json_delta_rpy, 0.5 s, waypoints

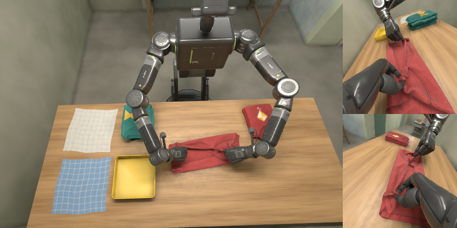R 522 -145 37, -35 1 -94, 3 100 0, 0, tips 15 40 124, 17 55 125, 7 44 65, -10 42 58, -21 41 53. L 546 118 54, -31 -8 -95, -26 97 0, 0, tips 15 -38 123, 16 -55 125, 7 -45 63, -10 -43 56, -22 -42 51. Base. Camera 782 -191 1074, -42 1 -91, 3 100 -1

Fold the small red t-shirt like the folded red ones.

{"right": {"position": {"x": 2.5, "y": 1.0, "z": -5.9}, "rotation": {"roll": 0.0, "pitch": 3.2, "yaw": -0.1}, "thumb": {"thumb_x": 0.9, "thumb_y": 3.5, "thumb_z": -1.4}, "index": {"index_x": 0.5, "index_y": -3.9, "index_z": -1.3}, "middle": {"middle_x": 0.0, "middle_y": 0.0, "middle_z": 0.1}, "ring": {"ring_x": -0.1, "ring_y": 0.0, "ring_z": -0.1}, "little": {"little_x": 0.4, "little_y": 0.0, "little_z": 0.1}}, "left": {"position": {"x": 6.6, "y": 1.0, "z": -14.5}, "rotation": {"roll": -0.6, "pitch": 3.3, "yaw": -0.1}, "thumb": {"thumb_x": 2.0, "thumb_y": -8.9, "thumb_z": -3.3}, "index": {"index_x": 2.0, "index_y": 9.7, "index_z": -3.3}, "middle": {"middle_x": 0.0, "middle_y": -0.1, "middle_z": 0.1}, "ring": {"ring_x": -0.5, "ring_y": 0.3, "ring_z": 0.2}, "little": {"little_x": 0.4, "little_y": 0.0, "little_z": 0.0}}}
